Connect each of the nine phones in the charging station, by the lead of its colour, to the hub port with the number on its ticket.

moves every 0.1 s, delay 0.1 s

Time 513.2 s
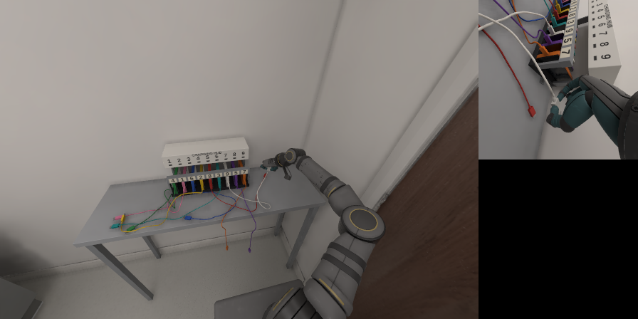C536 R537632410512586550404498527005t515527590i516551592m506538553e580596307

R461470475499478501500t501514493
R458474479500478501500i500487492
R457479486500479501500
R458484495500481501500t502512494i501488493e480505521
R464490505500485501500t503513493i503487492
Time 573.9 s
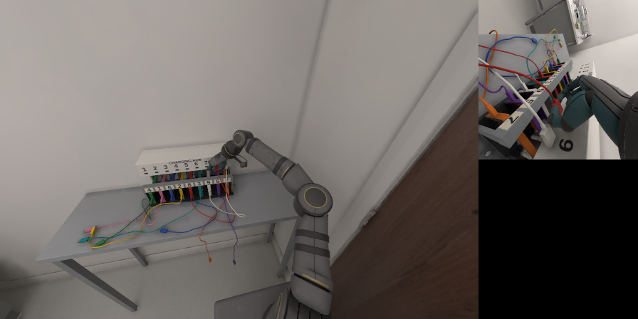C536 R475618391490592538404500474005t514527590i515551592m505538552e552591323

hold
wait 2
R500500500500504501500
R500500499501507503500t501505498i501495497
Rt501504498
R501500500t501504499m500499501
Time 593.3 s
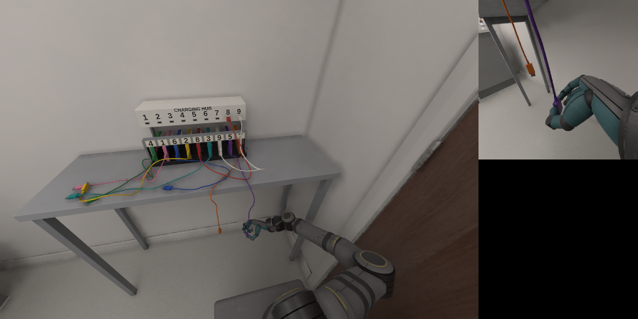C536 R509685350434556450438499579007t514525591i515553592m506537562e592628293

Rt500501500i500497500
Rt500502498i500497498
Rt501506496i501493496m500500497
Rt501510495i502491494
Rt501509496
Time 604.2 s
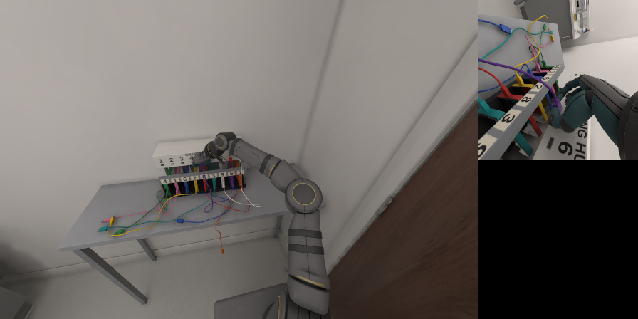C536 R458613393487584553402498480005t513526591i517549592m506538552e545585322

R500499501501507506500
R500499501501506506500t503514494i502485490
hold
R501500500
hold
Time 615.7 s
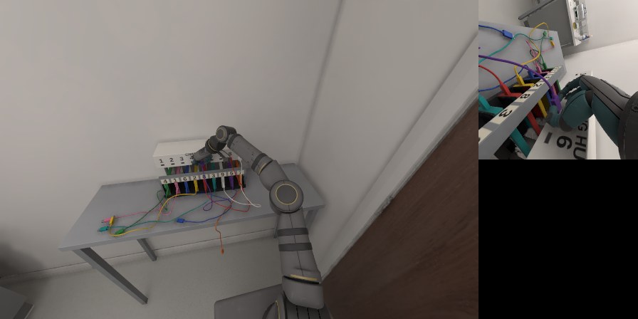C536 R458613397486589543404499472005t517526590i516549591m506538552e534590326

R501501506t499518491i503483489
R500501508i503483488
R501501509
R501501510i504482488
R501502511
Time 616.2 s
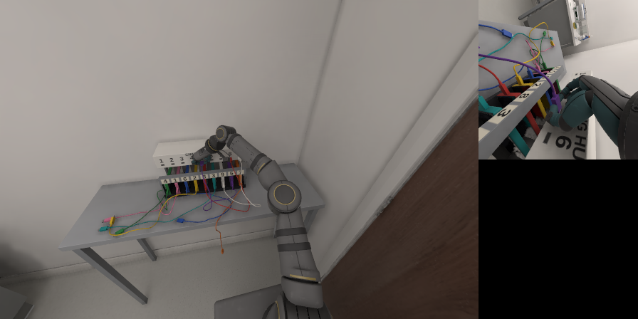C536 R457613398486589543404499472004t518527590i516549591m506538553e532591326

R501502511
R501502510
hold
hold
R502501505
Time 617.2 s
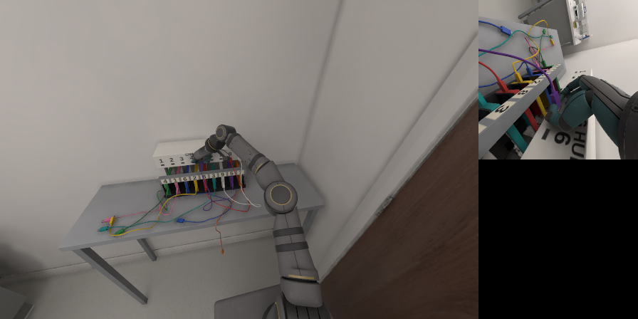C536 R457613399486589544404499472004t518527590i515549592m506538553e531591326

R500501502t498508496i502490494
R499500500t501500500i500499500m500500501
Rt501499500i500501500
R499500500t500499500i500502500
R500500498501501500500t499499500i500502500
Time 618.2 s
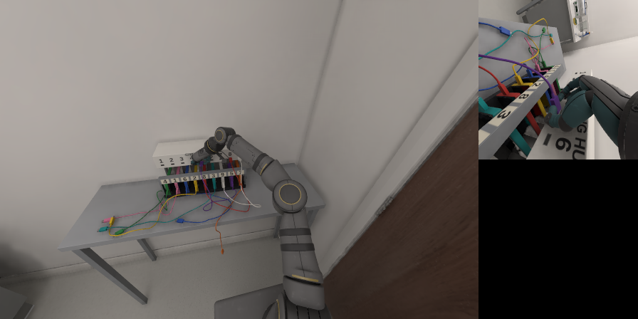C536 R458613395488587547403500477008t517524590i515552592m506538553e540587324

R503500489t501502500
R502500495501502500500t500502501i499501500m500500501
Rt499502501i500502500m500499504
Rt498501501m500499506
Rt498500500m500499506
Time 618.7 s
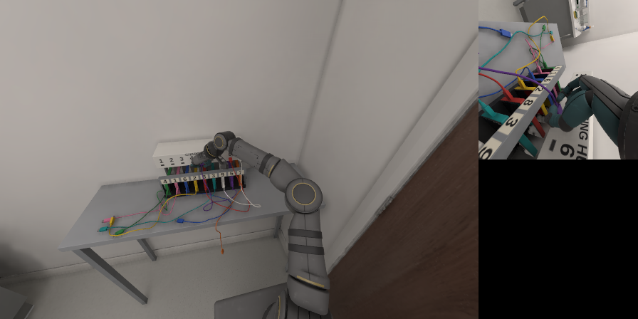C536 R459613391491586550402500481007t517525590i515553592m506537555e544585322

Rt498500500m500500505
hold
Rm500500502
R499501500
R498503501
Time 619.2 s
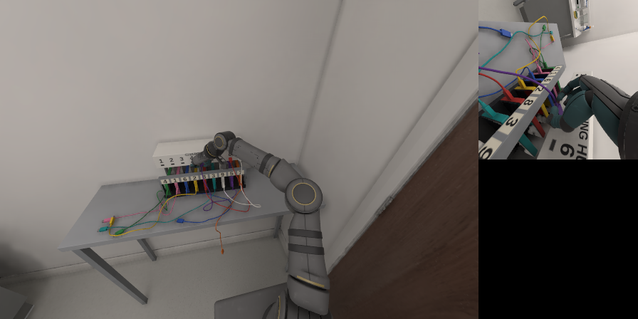C536 R459613391491586550402500481007t515525590i515554592m506537562e544585322

hold
R500502501
hold
hold
hold
Rt500502500i500497499
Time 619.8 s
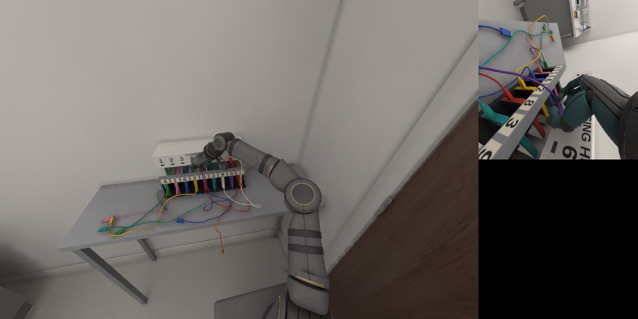C536 R458614392491586550402500481007t515525590i515554592m506537562e543585322

Rt500504500i500494499
Ri500495500
Ri501495500
Ri501495500
Rt500502500i501495500
Rt499503500i500495500
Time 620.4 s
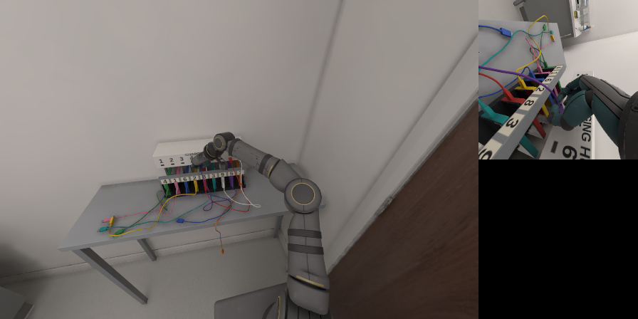C536 R458614392491586550402500481000t515529590i516547592m506537562e543585322

Rt500504500i499500500
Rt500501499i500498499
Rt501506497i502493496m500500499
Rt501510494i503488493m500500497
Ri502489493
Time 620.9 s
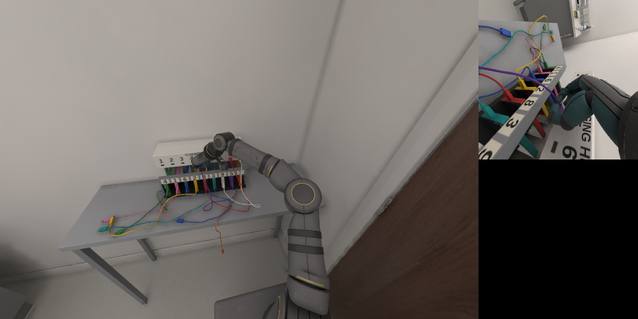C536 R458614392491586550402500481000t515531590i517544592m506537562e543585322

Rt500507497i500493496m500500497
Rt500505498i501495497m500500497
hold
Rm500500497
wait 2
R501499501m500500498
R501498501
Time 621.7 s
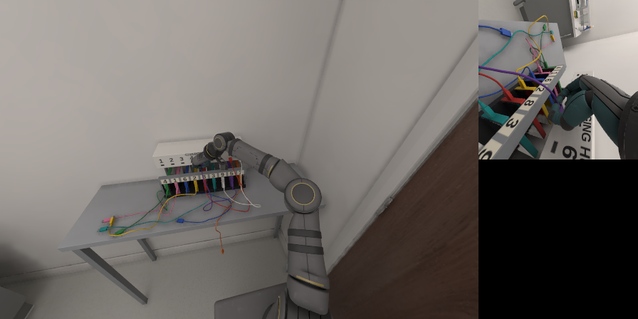C536 R458614392491586550402500481000t515531590i516543591m506537555e543585322

R501497501
R501497502t500507497i501493496m500501498
R501498503t500508496
R500499504t500509496i501491495
R499499505t500510495i500490494
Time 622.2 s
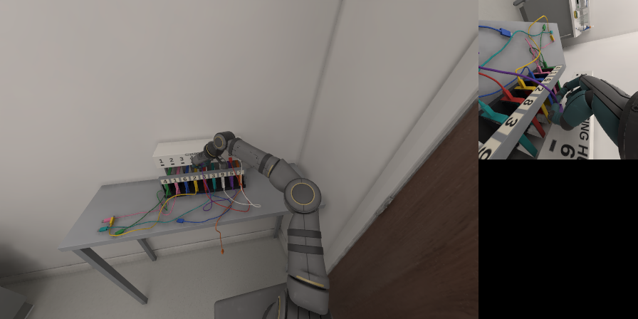C536 R458614392491586549402500481000t516531590i519543591m506538553e543585322

R499499506t500512494i499490493
R500500508i501489493
R501501509
R500502510
R500503511
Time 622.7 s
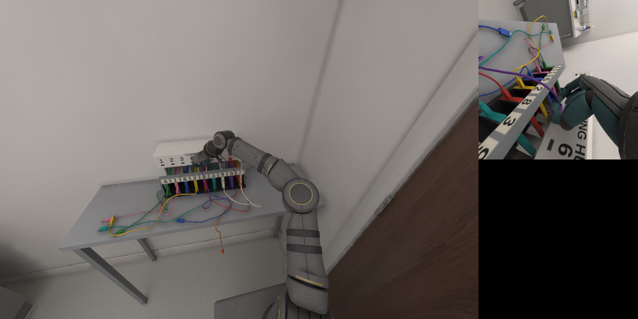C536 R458613393491586550402500481000t517531589i516542590m506538552e541585324

hold
R500503510
R500502509
R500502507
hold
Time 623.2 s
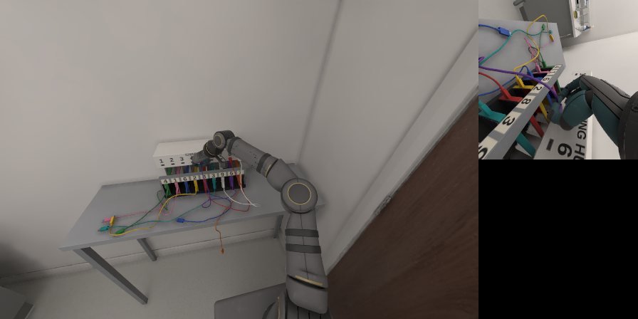C536 R458613394491586550402500481000t517531589i517542590m506538552e541586324

hold
hold
hold
R501502505
R501503504
hold
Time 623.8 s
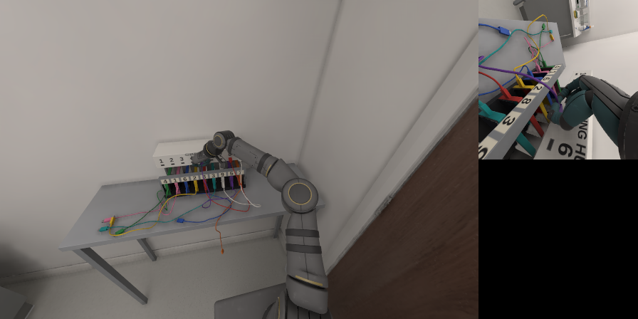C536 R458613393491586550402500481000t517531589i516542590m506538552e542585323

R501503504
R501502505
R501501506
R500500507
hold
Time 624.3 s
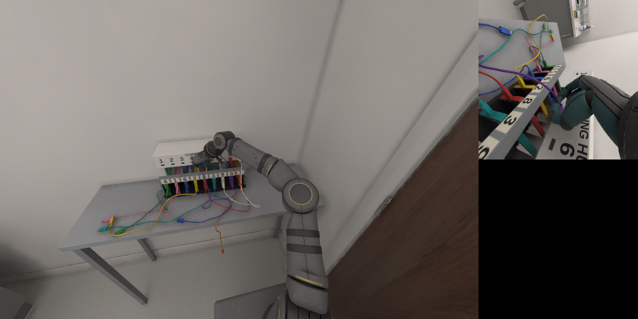C536 R458614393491586550402500481000t516531589i516542590m506538552e542586323

R500502508
R501503508
hold
R500502507
R500501505
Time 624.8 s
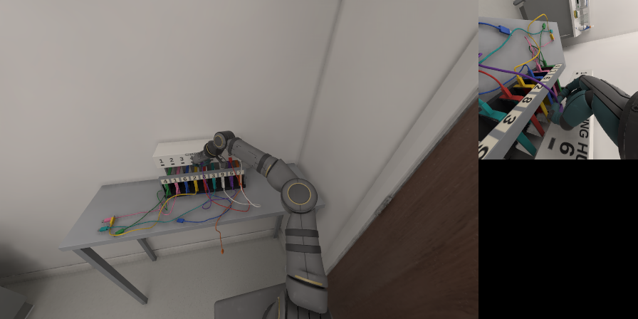C536 R458614394491586550402500481000t517531589i516542590m506538552e541586324

R500501504
hold
hold
R500501504
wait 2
R500501503t500510496i502492495m500500501
R500500502t499503499i500501499m500499504
R499500500500500500500t498494501i498511501m500498506
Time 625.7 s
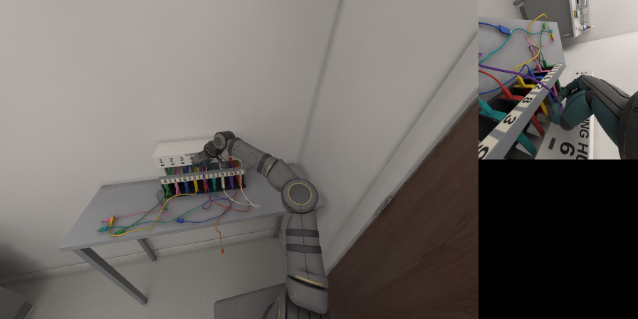C536 R458614393491586550402500481000t516531589i516543590m506538553e542586323

Rt498490502i498514501m499499508
R499499499t498489503i498514501
Rt498491501i499508500m500501504
R501495497t498494500i500502500m500500502
R501491494t499500499
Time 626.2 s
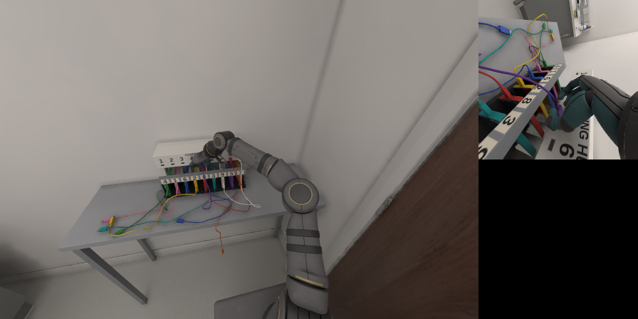C536 R458614393491586550402500481015t514520591i514558591m505537561e542585322

R501485490500501500500t500502499m500500501
R499483487499504501500
R495485483495511504500
R490490480492519508500
R487497478489527511500
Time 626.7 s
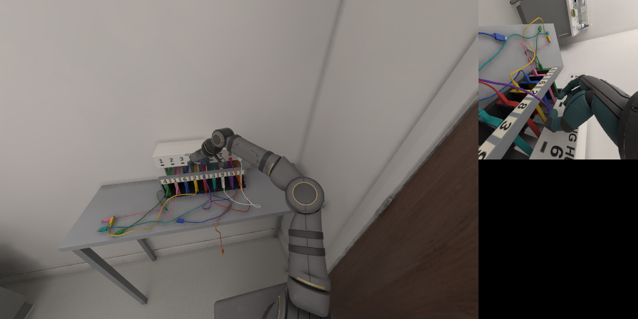C536 R457608388492588548401497489013t514521590i514557591m505537563e544579318

R485503477488531513500e499471475
R485507477486533514500
R486510477486533514500
R487512477486533514500
R488515477486533514500
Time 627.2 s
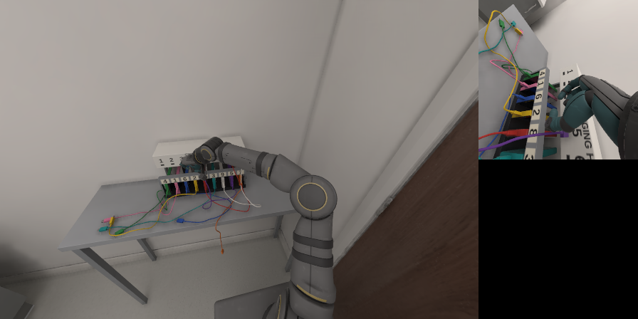C536 R450610377494594533409481537013t514521590i514557591m505537563e540565305

R490517478486533515500
R493519478486533515500
R495521478487532515500
R496523477487532515500
R497525477487532515500
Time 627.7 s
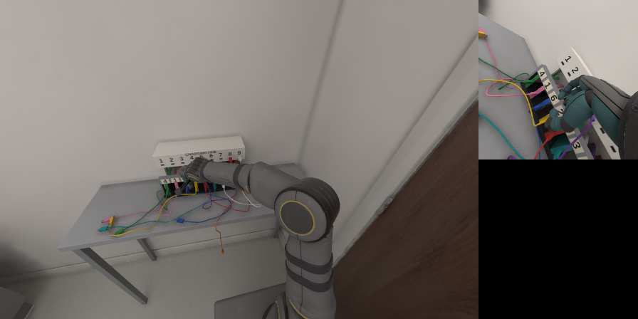C536 R446619367486597518443477579013t514521590i514557591m505537563e527556290

R499527476487532515500
R501529475487531515500
R502530474487531515500
R503530474487531515500
R504530475488529515500e494501501
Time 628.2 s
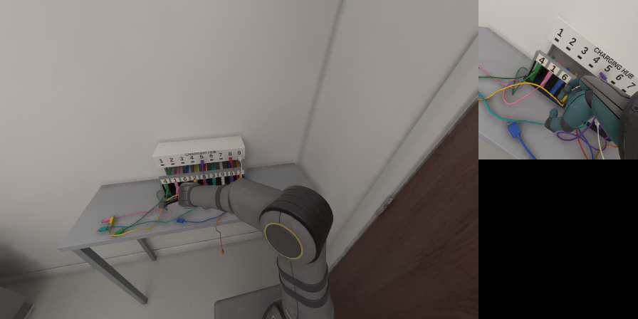C536 R445631355470595510491487599013t514521590i514557591m505537563e522555285

R504525479490524512500
R504518484493518509500
R502509491496510505500
R501504496
hold
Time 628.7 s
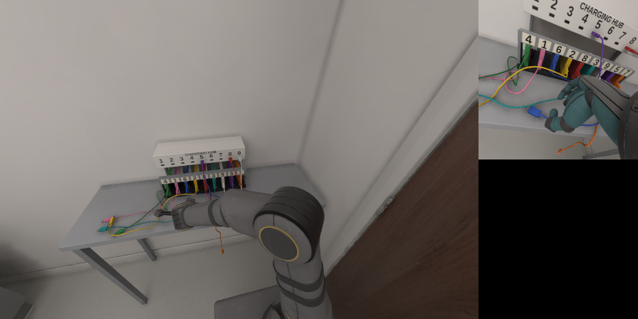C536 R446640347459591509521499598013t514521590i514557591m505537563e520556285

hold
hold
R497505501
R494511502500499501500
R489518503
R487522504500498501500
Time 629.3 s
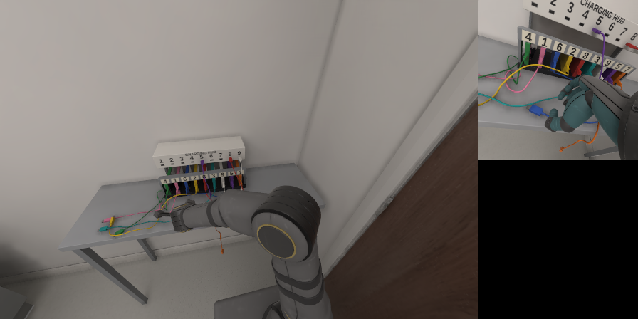C536 R445643348458591509520500598013t514521590i514557591m505537563e518557288

R486524504500498501500
R487523504500498501500
R492520503
R496517502500499501500
R499514500
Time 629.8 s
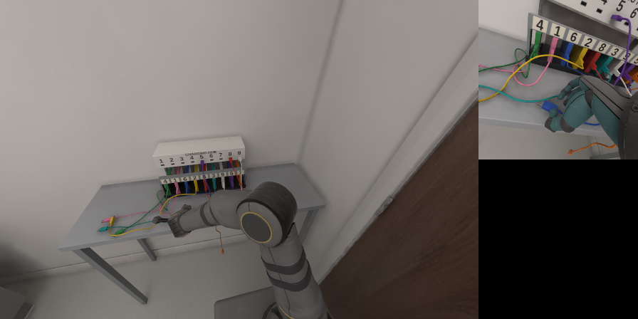C536 R439652349457590508518500598013t514521590i514557591m505537563e513562295

R500511500
R501507500
R501505501
hold
R501501500
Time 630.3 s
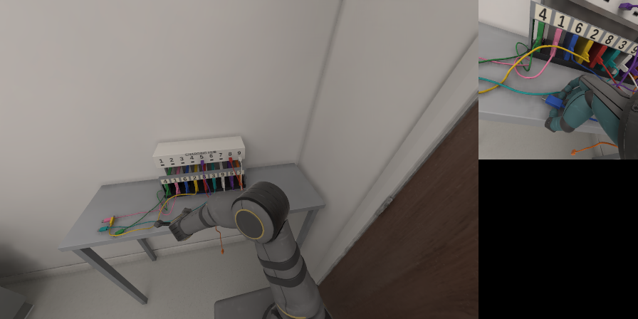C536 R439657349457590508518500598013t514521590i514557591m505537563e511564296

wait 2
Rt500501501
Rt500502501i500498501
Rt500504500i500495500
Rt500504500
Rt500504500i500495500
Ri501495500
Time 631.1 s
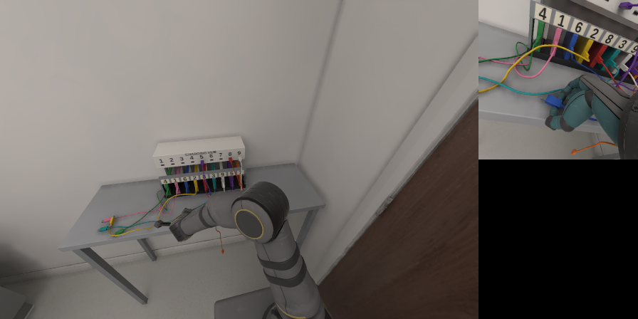C536 R439657349457590508518500598008t515524590i515553591m505537563e511563296

Ri501495500
Rt499500499i500498499
Rt500505498i501494497m500500498
Rt501510496i502490495m500500497
Rt501511496i502490495
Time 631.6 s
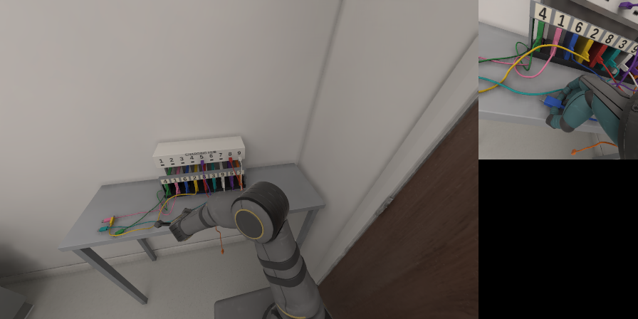C536 R439657349457590508518500598005t515525590i515550591m505537562e511563296

R501499501i502490495m500500497
R501496501t501511495m500500497
R501492501i501489494
R502486500t501508497i500492496m500500497
R503482500t500505498i499494497
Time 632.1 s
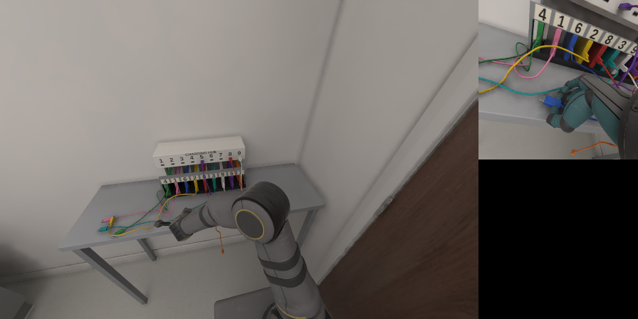C536 R439655349457590508518500598004t515526590i516550592m505537557e512563295

R504479500m500500497
R504481500
R503486500m500500498
hold
R501498500
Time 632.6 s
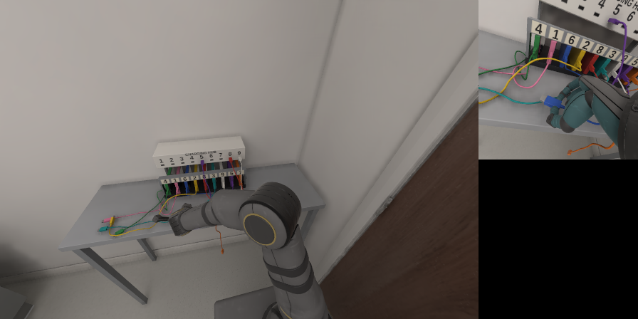C536 R441648349457590508518500598005t515526590i515550592m505537554e515560292

Rm500501499
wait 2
R506496502500502500500i501494497
R511491504500504500500t501506498
R521482507500507500500i502493497
R528475509500510501500
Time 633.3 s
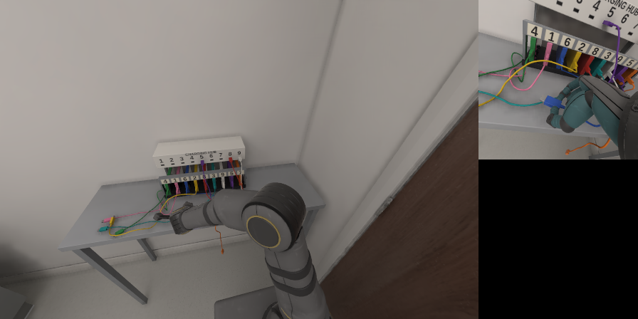C536 R444645350457590509521500598005t515526590i515550592m505538553e517558290

R535469511500514501500i501493497
R536466513501517501500t500507497
R535465513501520500500
R531465513501522501500t501508497i502492496
R528465513500524501500i502493496
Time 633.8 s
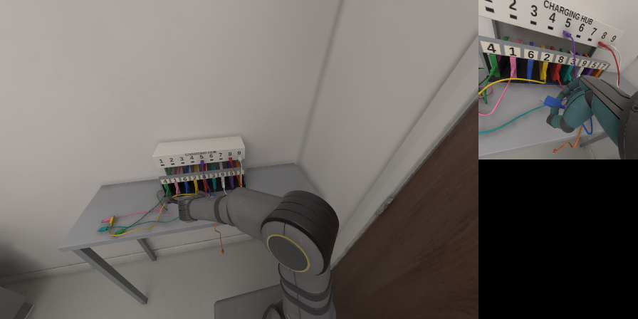C536 R458631355460589521546500589005t514526590i515549592m505538553e524554280

R526466514501525501500t501509496i501491495
R525467515501525501500t501510495i501490494
R523469516501525501500t501512495i501489494
R520473519501526502500t502513494i503488493
R516478523501528502500t502514493i503486492
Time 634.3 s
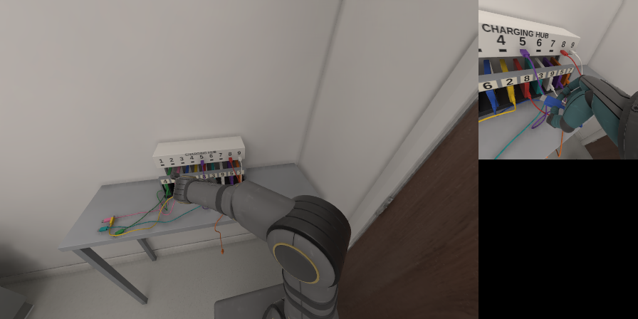C536 R469617362469588536576500565005t515526590i515549592m505538553e524554280

R513483528502529502500t502512494i503488493
R510486530502529502500t501508497i502492496
R507491532502525503500t501509496i502491495
R504495533501522502500t501511495i502489494
R500501534501516502500t501512494i502488493
